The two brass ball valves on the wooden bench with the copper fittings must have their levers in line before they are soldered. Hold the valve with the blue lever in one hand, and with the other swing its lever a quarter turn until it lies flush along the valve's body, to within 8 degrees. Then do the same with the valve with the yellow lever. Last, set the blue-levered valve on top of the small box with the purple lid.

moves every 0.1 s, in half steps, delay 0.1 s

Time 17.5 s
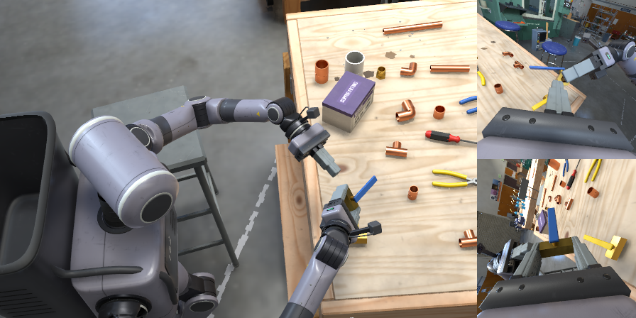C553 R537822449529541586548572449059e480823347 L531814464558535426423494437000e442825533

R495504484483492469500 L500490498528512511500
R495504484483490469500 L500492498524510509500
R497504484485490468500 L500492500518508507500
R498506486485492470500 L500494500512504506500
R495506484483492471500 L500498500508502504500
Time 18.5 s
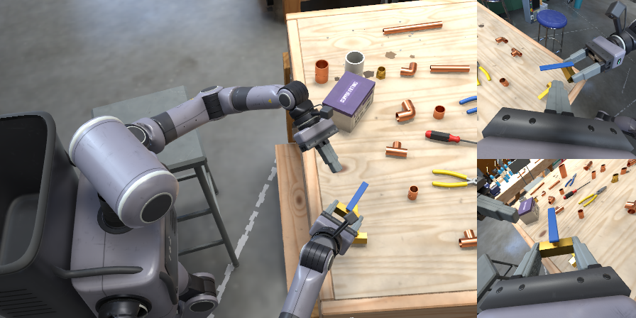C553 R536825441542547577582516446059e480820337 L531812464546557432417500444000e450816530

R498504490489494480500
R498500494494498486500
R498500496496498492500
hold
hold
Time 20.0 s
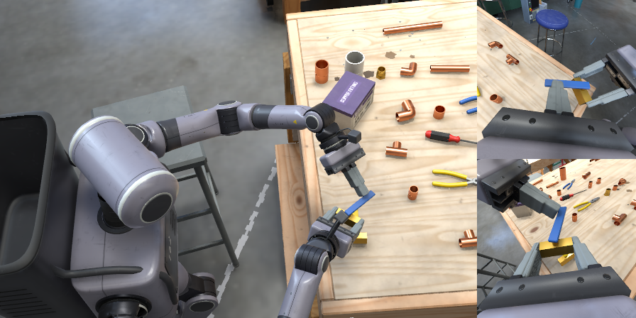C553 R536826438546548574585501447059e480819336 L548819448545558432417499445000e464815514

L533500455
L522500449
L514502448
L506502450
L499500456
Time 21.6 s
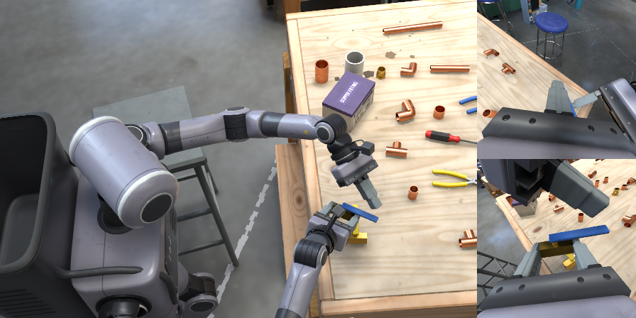C553 R534832449543547577587500451059e480822344 L552815443546557432417500444000e467812510

R485556591502494498500 L485472583
R485556591500494498500 L483474579
R485556591500494500500 L485474579
R485558589502494500500 L485472579
R487562580 L484474577
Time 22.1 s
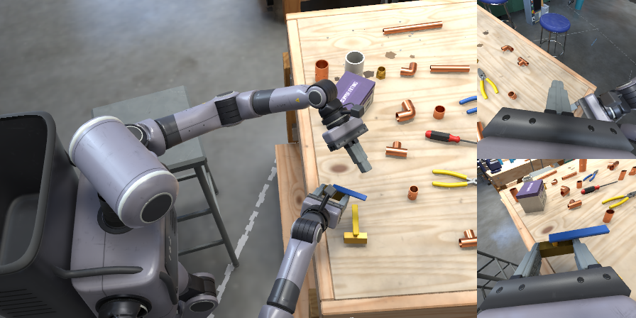C553 R530848473539547579590500456059e478827365 L548807465546557432417500444000e461809521

R492568552500498500500 L484478567
R495574526500498500500 L488482556
R498556506 L493488538
R500532500 L495492522
R500510500 L496496510
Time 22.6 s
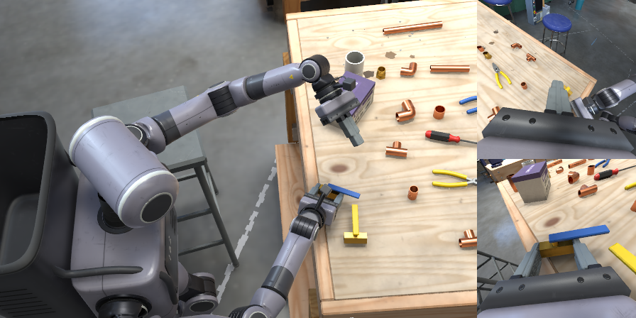C553 R529863481537547580590500457059e474831374 L545803478546557432417500444000e458807526

hold
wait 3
L500500500
R500498498
hold
hold
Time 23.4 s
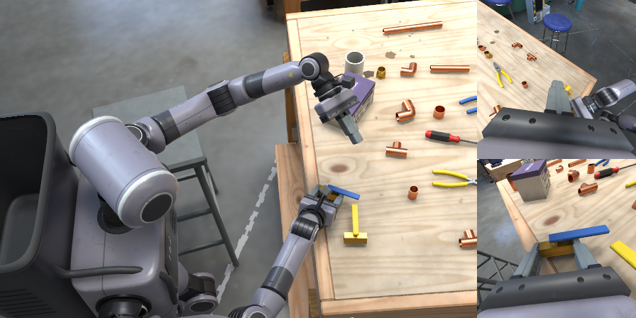C553 R529863481537547580590500457059e474831374 L545803479546557432417500444000e457806526

hold
R500498500500500500526
hold
hold
hold
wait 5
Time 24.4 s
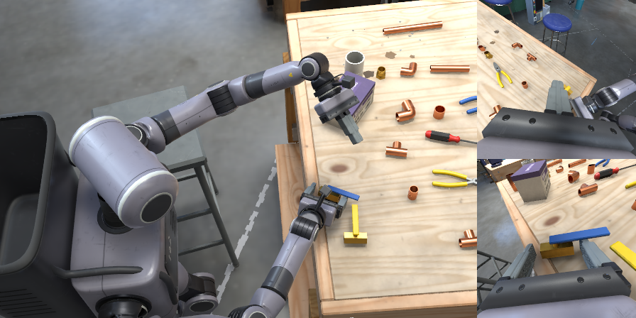C553 R529863481538547580590500457085e474831374 L545803478546557432417500444000e457806526

hold
R500502500
hold
R500502500
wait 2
R491490480
R483474463
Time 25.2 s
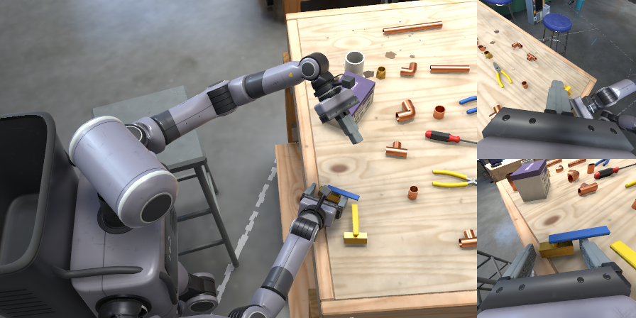C553 R529863481537547580591500457085e474831372 L545803479546557432417500444000e457806526

R481450457
R483432461500498500500
R500432454500492500500
R518442441498484500500
R532460429496480500500
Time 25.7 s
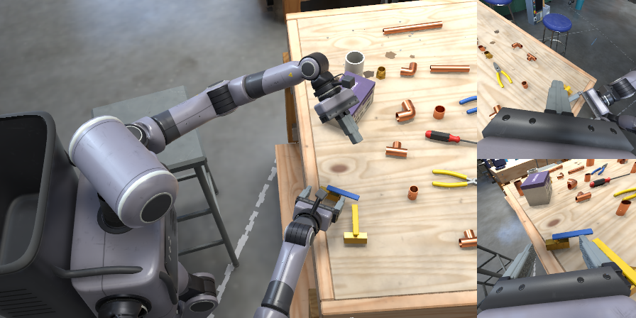C553 R527849468535547581592500460085e478828357 L545803479546557432417500444000e457806526

R539472421496476500500
R541490417496474502500
R541502419498474502500
R537518421498474500500
R534526427498476500500
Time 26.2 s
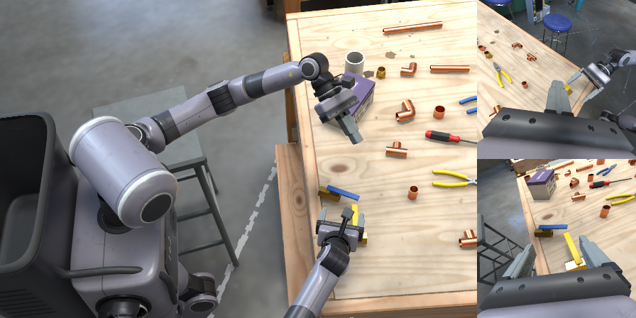C553 R537845447516550585598500481085e480824346 L545803479546557432417500444000e457806526

R526524443498482500500
R519518463498488500500
R509510484
hold
hold
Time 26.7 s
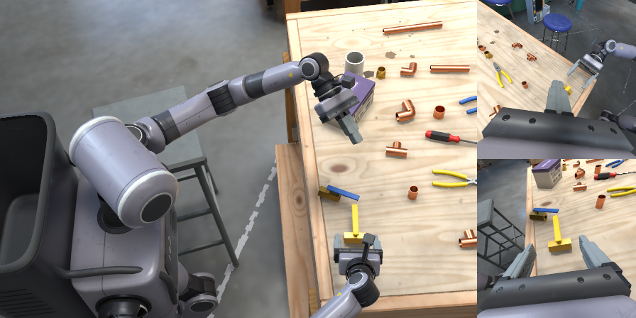C553 R542850436506551586600500493085e480824347 L545803478546557432417500444000e457806526

hold
hold
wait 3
R502516504
R502536508
R503550516500498500500
